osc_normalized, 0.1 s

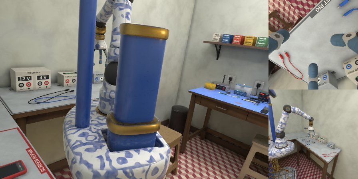R 478 -9 227, 1 -6 -100, 76 65 -3, 70, tips 0 -51 147, 34 19 141, -34 19 141. Base. Camera -686 236 417, 88 -38 -27, -36 -92 12

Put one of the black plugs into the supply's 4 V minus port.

[0.047, 0.106, -0.073, -0.007, 0.001, -0.157, 0.30, 0.000, 0.034, -0.031, -0.017, -0.014, -0.004, 0.017, -0.014, -0.004, 0.000, 0.000, 0.000]
